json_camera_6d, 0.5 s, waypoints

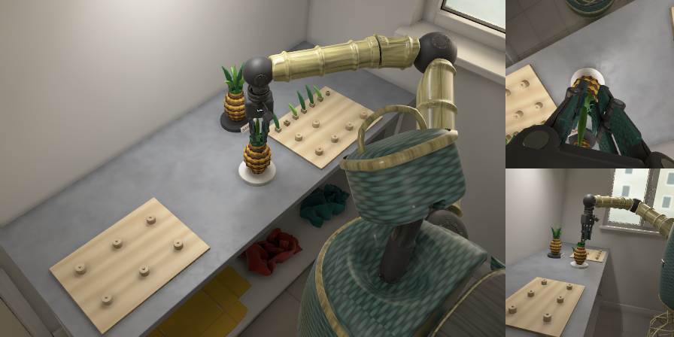R 19 -107 1458, 2 67 74, -100 7 -4, 18. Base. Camera 1997, -1 -68 -73
{"arm": {"position": [0.019, -0.107, 1.458], "rotation": [0.083, 0.737, -0.671, -0.996, 0.074, -0.042], "gripper": 0.018}, "base": [0.000, 0.000, 0.000]}

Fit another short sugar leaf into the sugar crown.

{"arm": {"position": [0.028, -0.183, 1.421], "rotation": [-0.383, 0.699, -0.604, -0.923, -0.264, 0.279], "gripper": 0.018}, "base": [0.000, 0.000, 0.000]}
